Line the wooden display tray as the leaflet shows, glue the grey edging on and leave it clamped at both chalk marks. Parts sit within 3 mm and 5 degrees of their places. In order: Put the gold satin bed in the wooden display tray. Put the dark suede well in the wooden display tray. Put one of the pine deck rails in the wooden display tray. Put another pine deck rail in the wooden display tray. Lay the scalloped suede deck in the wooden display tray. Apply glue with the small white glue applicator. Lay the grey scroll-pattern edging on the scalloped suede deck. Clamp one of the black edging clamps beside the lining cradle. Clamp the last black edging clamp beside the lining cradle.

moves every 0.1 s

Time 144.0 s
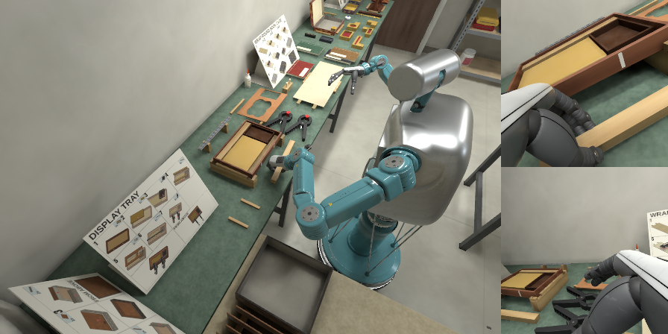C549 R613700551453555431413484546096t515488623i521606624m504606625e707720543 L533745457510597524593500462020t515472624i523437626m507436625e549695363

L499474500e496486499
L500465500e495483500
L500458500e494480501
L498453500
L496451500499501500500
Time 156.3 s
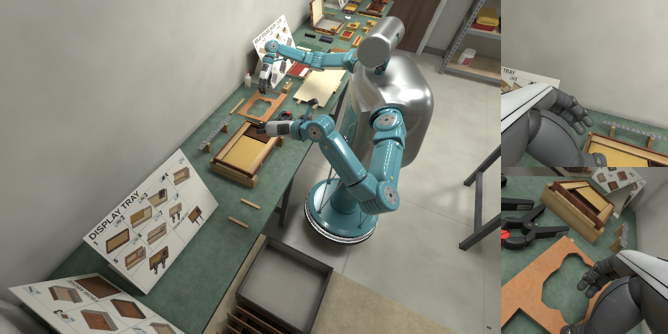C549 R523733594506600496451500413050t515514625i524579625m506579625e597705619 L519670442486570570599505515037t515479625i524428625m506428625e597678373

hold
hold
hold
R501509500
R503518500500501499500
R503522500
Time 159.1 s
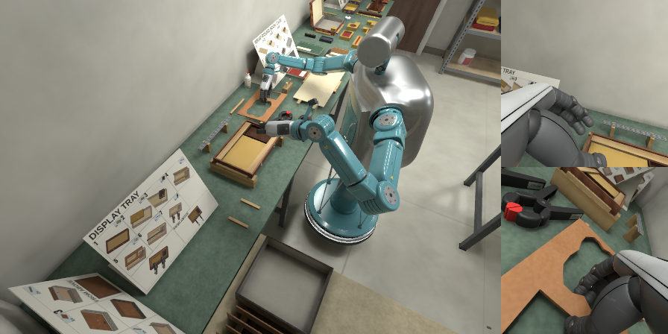C549 R525749594507600496451500413027t515526625i524568626m506569625e600711617 L519670442486570570599505515037t515479625i524428625m506428625e597678373

Rt501512497i499495498m500496498
Rt501512497i499493498m500495498
Ri499493499
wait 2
R498495500
R497488499
R498480499
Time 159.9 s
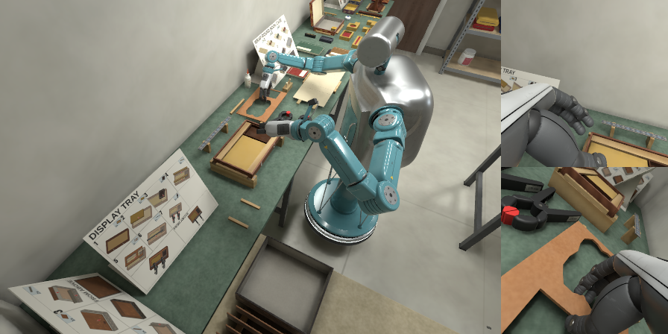C549 R524746594507600496451500413026t515527624i524568626m506569625e600710617 L519670442486570570599505515037t515479625i524428625m506428625e597678373

R499472498
R498464494t501513497i499492498m500494498
R497459486499501500500t501514497m500493498
R495465473498502501500t501516496i499491498m500492498
R492474461498503501500
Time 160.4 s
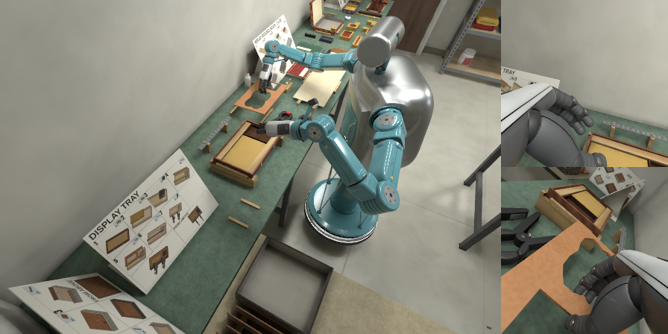C549 R523728585506600495449498414026t515527624i524568626m506569625e596705617 L519669442486570570599505515037t515479625i524428625m506428625e597678373

R490484454498503501500
R490490451498503501500m500492497
R490494450499503501500
R490494450499502502500
R489494450500502502500
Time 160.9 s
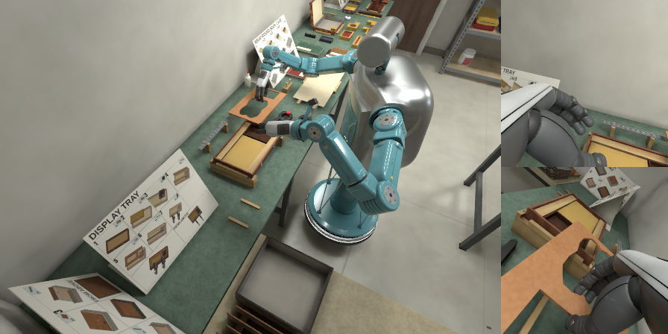C549 R517723559503600493445496416026t515527624i524568626m506568625e587708608 L519670442486570570599505515037t515479625i524428625m506428625e597678373

R489495450500502502500
R489495450500501502500
R489495450501500503500
R488495449501500503500
R488495449501499503500
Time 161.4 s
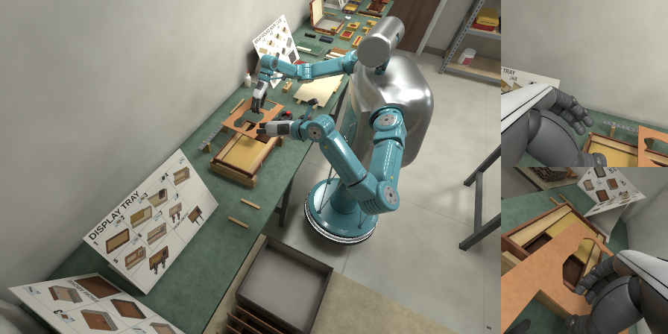C549 R511721532500600495444496417026t515527624i524568626m506568625e575707593 L519670442486570570599505515037t515479625i524428625m506428625e597678373

R488495450501499503500
R488495450502498504500
R489495450502498503500
R489495450501497503500
R489499451501497503500
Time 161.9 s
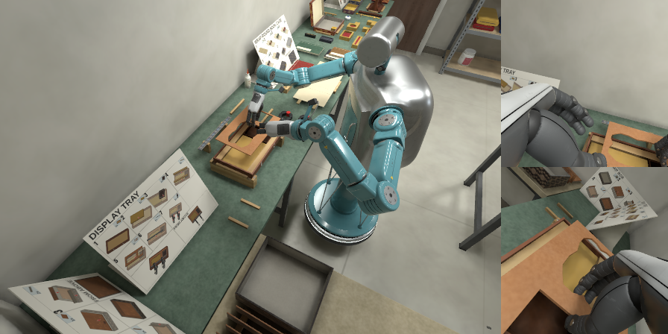C549 R505718505495600498448496414026t515527624i524568626m506568625e566702573 L519670442486570570599505515037t515479625i524428625m506428625e597678373

R491505455502497503500
R495511470501497503500
R499514486500498502500
R500510497500499501500
hold
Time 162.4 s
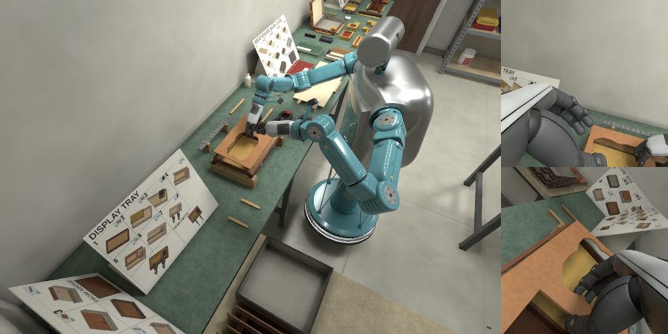C549 R504723494492600500452497413026t515527624i524568626m506568625e565701563 L519670442486570570599505515037t515479625i524428625m506428625e597678373

R500500500
hold
R500501500
R501505500497500501500
R502509500495501502500
R502512501
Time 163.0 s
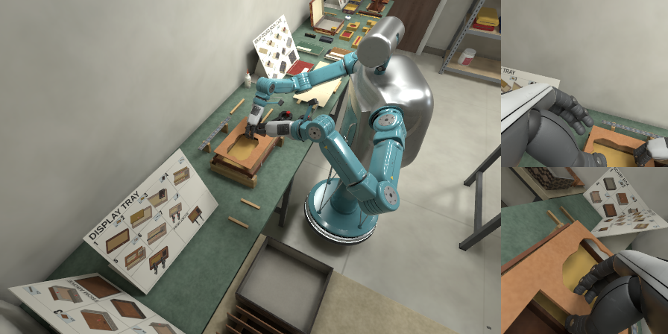C549 R504726494491599496451492413026t515527624i524568626m506568625e566704564 L519670442486570570599505515037t515479625i524428625m506428625e597678373

R502512500
R502509500
R504505501
R505502502
R504501502500500499500t502515496i498491497
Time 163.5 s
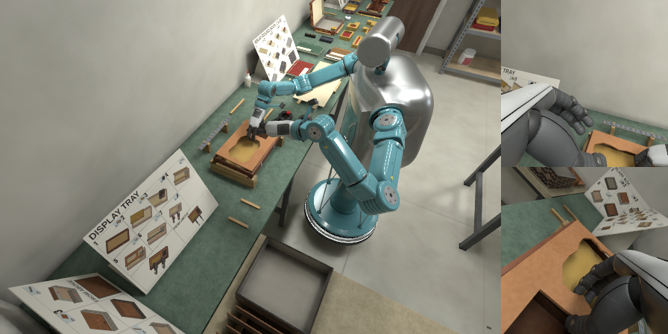C549 R506729494490599496451492413026t515527624i524568626m506568625e568707566 L519670442486570570599505515037t515479625i524428625m506428625e597678373

R502501501500500498500
R501502500500500498500
R500502500500500498500
R500503500500500497500
R500502500499500497500
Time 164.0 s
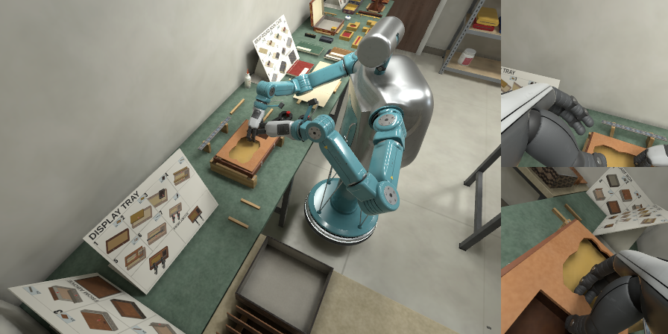C549 R506730495495600496450494413026t515527624i524568625m506569625e568707565 L519670442486570570599505515037t515479625i524428625m506428625e597678373

R500502500499500498500
R500502500500500498500
R499502500500500498500
R499502500
R499501500500500499500
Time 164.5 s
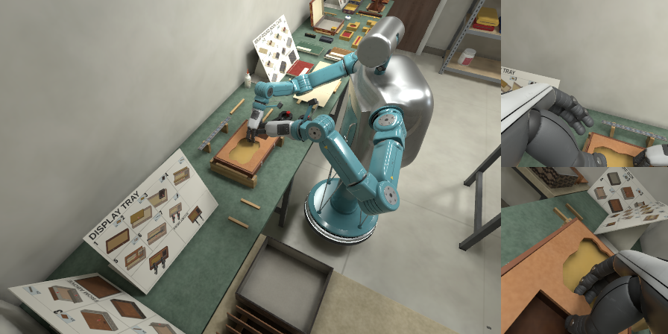C549 R506732495498600496450495413026t515527624i524568625m506568625e567706564 L519670442486570570599505515037t515479625i524428625m506428625e597678373

hold
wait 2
R500500500t501508498i499495499m500496498
Rt499500500i500499500m500499500
Rt500499500i500501500m500501500
Rt500499500i500502500m500502500
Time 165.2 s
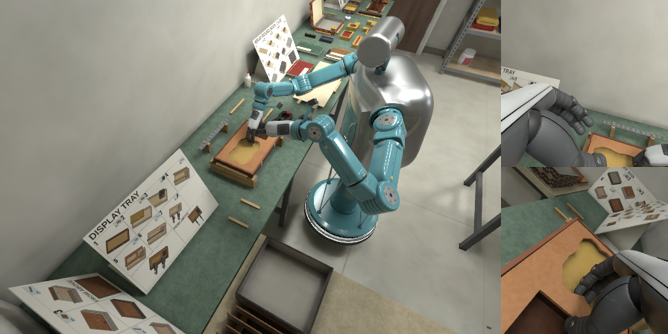C549 R506732495499600496450496413030t515525625i524570625m506570625e567706564 L519670442486570570599505515037t515479625i524428625m506428625e597678373

Rt500499500i500503500m500502500
Rt500498500i500503500m500503500
Rt500494500i500504500m500504500
Rt500495500i500502500m500503500
hold
hold
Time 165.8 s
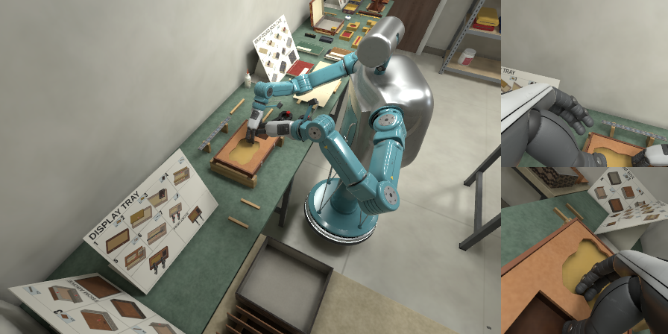C549 R506732495499600496450496413039t515520625i524573625m506574625e567706564 L519670442486570570599505515037t515479625i524428625m506428625e597678373

hold
hold
R500492500
R500482500
R501470502498502499500
R503461507495504498500
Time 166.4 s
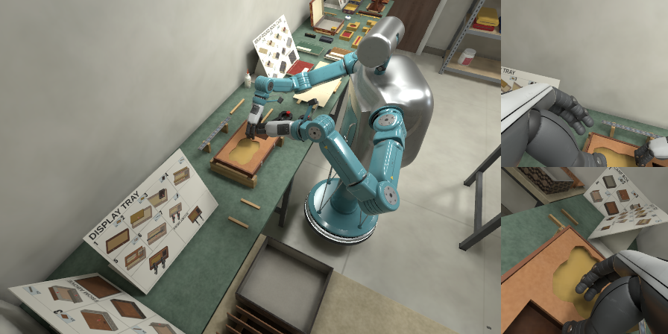C549 R506722495499600494449494414039t515519625i524573626m506574625e566703564 L519670442486570570599505515037t515479625i524428625m506428625e597678373

R506456517493507496500
R510456526491509495500e500493526
R514459532490509495500e502492538
R516462535489509495500e505494539
R515463535488511494500
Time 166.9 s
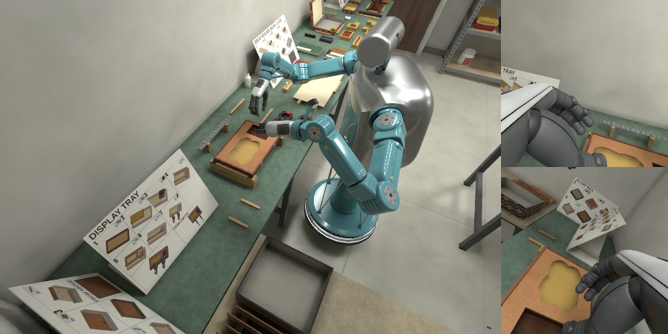C549 R512700510505597476435485426039t515519625i524573625m506574625e566699579 L519670442486570570599505515037t515479625i524428625m506428625e597678373

R513463533488512493500
R510465528488512493500
R508466524487511493500
R508468521487511494500
R508468519487512494500
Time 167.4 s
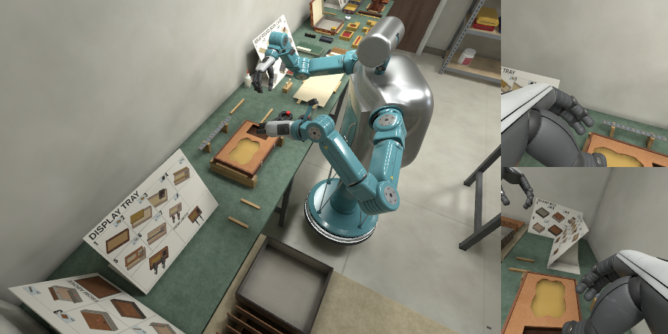C549 R517681522508588452418478447039t515519625i524573625m506574625e569698590 L519670442486570570599505515037t515479625i524428625m506428625e597678373

R509469517487512493500
R510469516487512493500
R512469514487512494500
R515469513487512494500
R522468513488512494500
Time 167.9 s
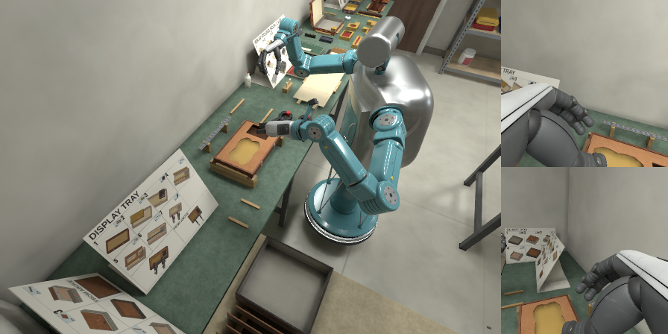C549 R524664530504573431406479472039t515519625i524573625m506574625e571697595 L519670442486570570599505515037t515479625i524428625m506428625e597678373

R528467513488512494500
R532466512487511494500
R532469511487511494500
R524479508489510495500
R515488505492507496500
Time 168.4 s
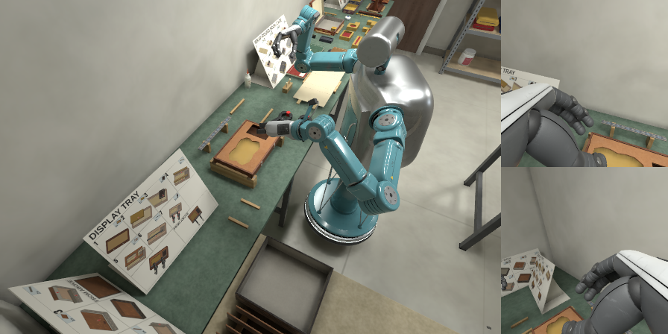C549 R538648535495556417401485496039t515519625i524573626m506574625e573694601 L519669442486570570599505515037t515479625i524428625m506428625e597678373

R506495502496503497500
hold
R500500500
R500500500500500500500
hold
B500500499
B498494492
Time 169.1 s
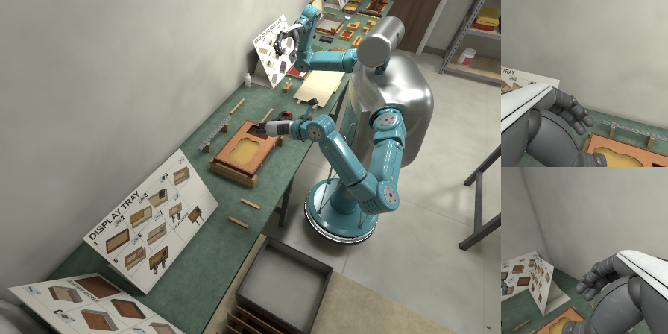C549 R539647536494555416401487498039t515519625i524573626m506574625e573693601 L518670442486570570599505515037t515479625i524428625m506428625e597678373

B495483478
B491470462
B487459449
B484452439
B482448433
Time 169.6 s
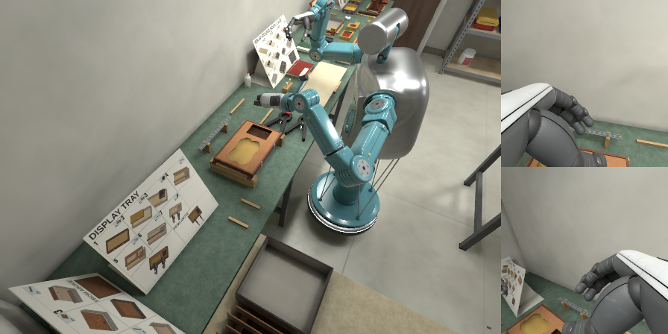C549 R556647575480555419402487516039t515519625i524573625m506574625e597693629 L519670486499570572600505497037t515479625i524428625m506428625e585678399

B481447431
B482448434
B484453440
B487460449
B491470461
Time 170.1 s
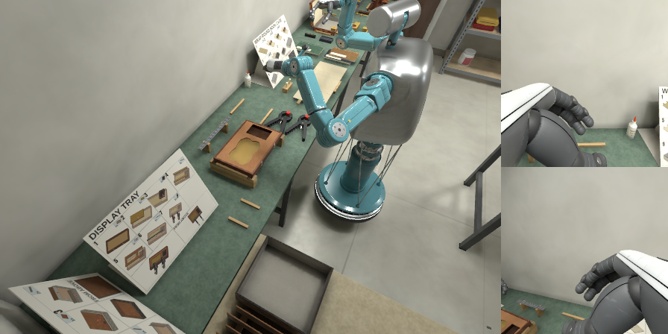C549 R588647620462554425408487538039t515519625i524573625m506574625e642693664 L531669542515570570596505474037t515479625i524428625m506428625e576678444

B494482476
B498493491
R498500497
hold
hold
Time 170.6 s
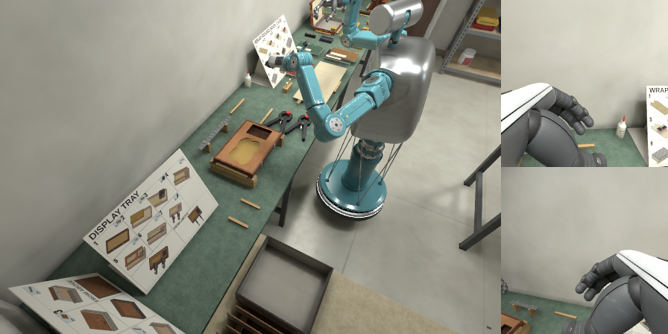C549 R592648624460555426409487540039t515519625i524573625m506574625e651694669 L533670548517570570596505471037t515479625i524428625m506428625e575678452

hold
hold
hold
R500501507500500501500 L498504505501498500500t500503500i500497500m500497500
R501503515501500503500 L495509512501496500500t500508500i500491500m500491500
R501504526502500504500 L490516521501495499500t500513500i500487500m500487500
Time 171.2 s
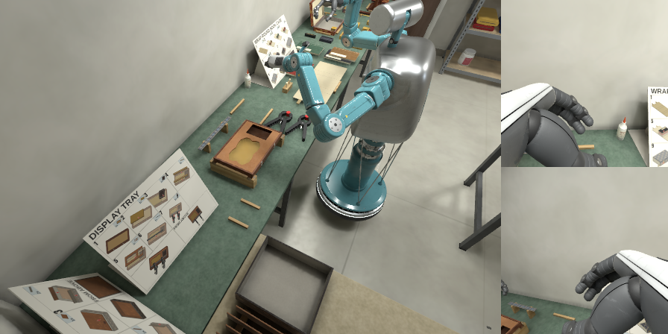C549 R592648627459554427410485540039t515519625i524573626m506574625e652695669 L532671550515569571596505474042t515482625i524424625m506424625e574680453

R500504534502500505500 L486521528502494499500m500489500
R500505540503499506500 L484525534502493500500
R500505542503498506500 L483528537502493500500
R500505534503498504500 L482529538502493499500
R500504522502498503500 L481529538502492499500
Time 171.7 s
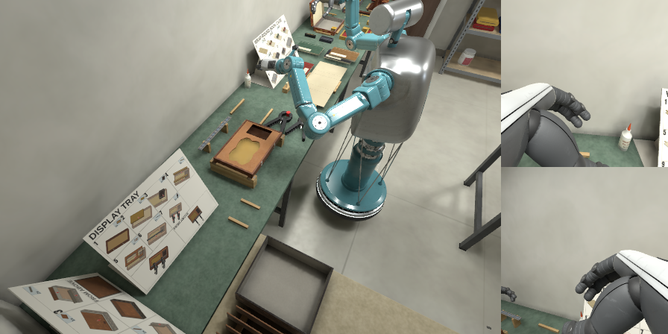C549 R592650646455553428411475537039t515519625i524573625m506574625e660700671 L523685568508567574599504486063t515492625i524414625m506414625e566690468

R500503510 L482529538502491499500
R501501503 L482529538502491499500
L482530538501491499500
L482530538501492500500
L482529538502492500500
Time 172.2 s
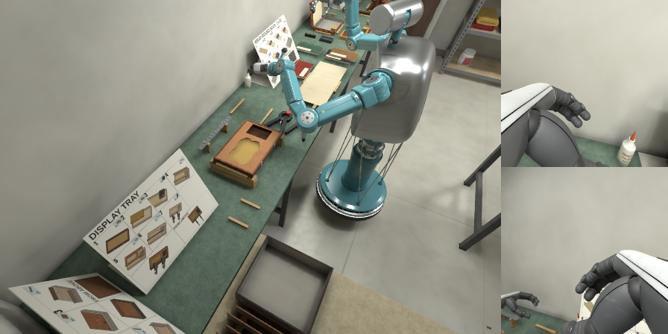C549 R592651649455554428411473536039t515519625i524573626m506574625e661700672 L513700588498564576600503501063t515492625i524414625m506414625e563700489

L481529538502492499500e501512540
L481530538501492499500e502509541
L482529538501492500500e505508543
L483530537502493500500e507507543
L485529534502494499500
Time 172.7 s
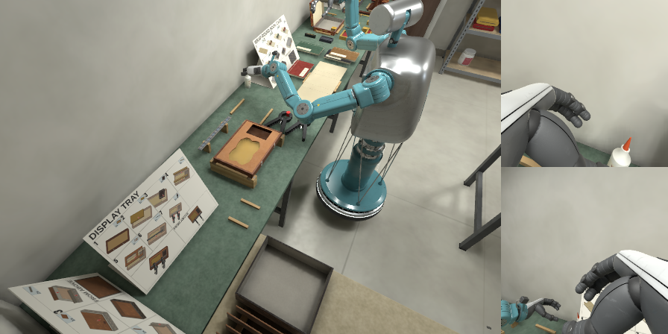C549 R592651649455554428411473536039t515519625i524573626m506574625e661700672 L503715609489562577599501514063t515492625i524414625m506414625e564705511

L490525526501495499500
L494517517500496500500
R500500500 L497509507
hold
hold
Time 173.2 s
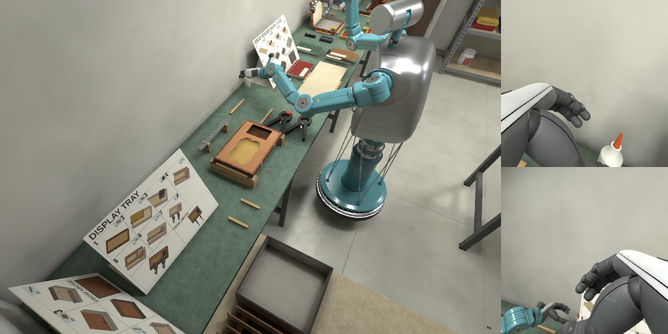C549 R592651649455554428411473536039t515519625i524573626m506574625e661700672 L500723617485562577598500519063t515492625i524414625m506414625e567706521

hold
L500500500
hold
L500504503
L500510508
L500515512
L499517513
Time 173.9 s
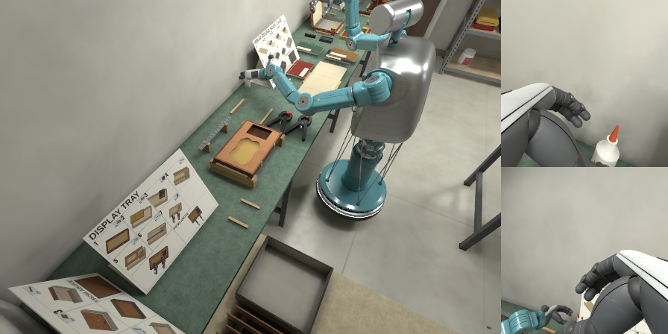C549 R592651649455554428411473536039t515519625i524573626m506574625e661700672 L499728620485562577598500519063t515492625i524414625m506414625e568707525

L498516512
L498514512
L498512511
L499512510
L499511509
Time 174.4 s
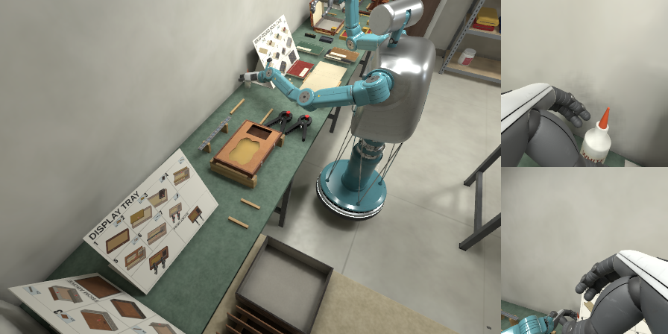C549 R592651649455554428411473536039t515519625i524573625m506574625e661700672 L498735626485562577598500519063t515492625i524414625m506414625e571706533

L499509508
L499506505
hold
L500501500
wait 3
Lt500497500i500504500m500503500
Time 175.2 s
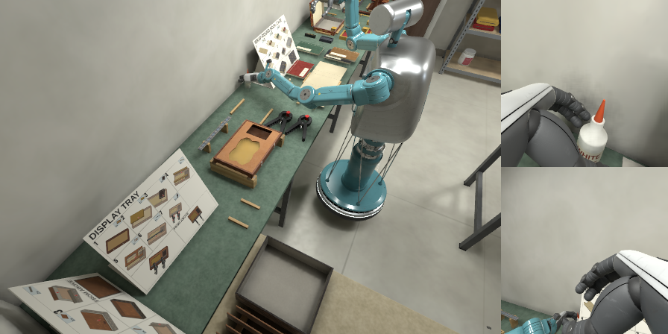C549 R592651649455554428411473536039t515519625i524573625m506574625e661700672 L498737628485562577598500519063t515492625i524414625m506414625e572705537

Lt500495500i500506500m500505500
Lt500495500m500505500
Lt500496500i500505500m500505500
Lt500496500i500505500m500505500
Lt500496500i500505500m500505500
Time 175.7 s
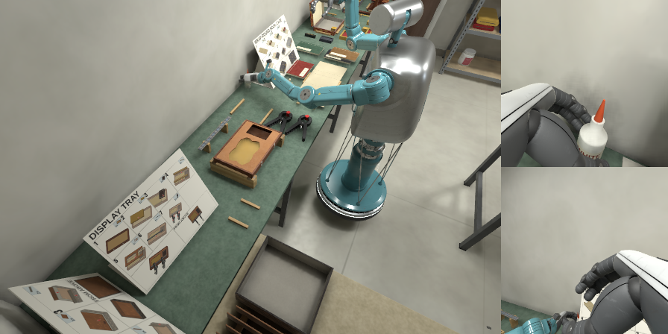C549 R592651649455553428411473536039t515519625i524573625m506574625e661700672 L498737628485562577598500519049t515486625i524423625m506421625e572705537

Lt500496500i500505500m500505500
Lt500496500i500505500m500505500
Lt500496500i500504500m500505500
Lt500496500i500504500m500505500
Lt500495500i500504500m500505500
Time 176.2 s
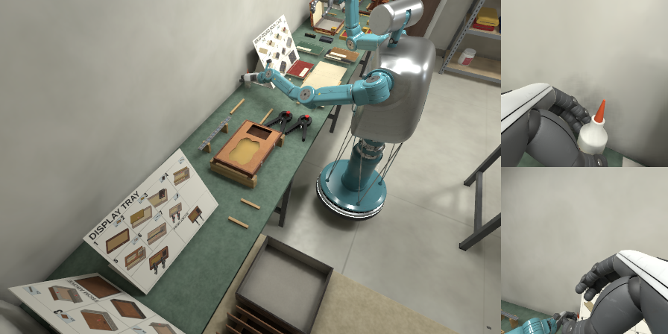C549 R592651649455553428411473536039t515519625i524573625m506574625e661700672 L498737628485562577598500519036t515480625i524429625m506429625e572705537

Lt500495500i500504500m500505500
Lt500495500i500504500m500505500
Lt500496499i500501500m500502499
Lt501488497i499505499m500505498
Lt502480494i498508497m500509496
